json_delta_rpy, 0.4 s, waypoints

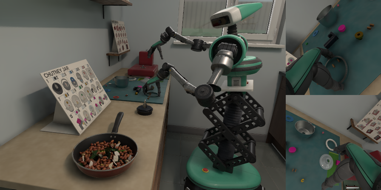R 591 3 1036, 0 0 -100, 100 0 0, 96, tips 15 -12 123, 21 106 124, 4 106 125, -13 107 122, -28 104 102. L 485 256 823, 1 1 -100, -100 -7 -1, 85, tips 15 3 125, 24 -97 125, 6 -98 125, -10 -40 62, -21 -39 56. Base. Camera -62 1432 1244, 44 -84 -32, -88 -47 3

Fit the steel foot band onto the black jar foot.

{"right": {"position": {"x": -0.2, "y": 0.0, "z": 0.4}}, "left": {"position": {"x": -0.3, "y": 1.0, "z": 2.6}, "rotation": {"roll": -0.1, "pitch": 0.1, "yaw": -0.5}, "grip": 0.73, "thumb": {"thumb_x": 0.4, "thumb_y": -22.8, "thumb_z": 0.8}, "index": {"index_x": -1.1, "index_y": 11.6, "index_z": 1.2}, "middle": {"middle_x": 0.1, "middle_y": 12.4, "middle_z": 0.0}, "ring": {"ring_x": 0.1, "ring_y": 0.1, "ring_z": -5.1}, "little": {"little_x": 0.2, "little_y": -0.5, "little_z": -3.6}}}
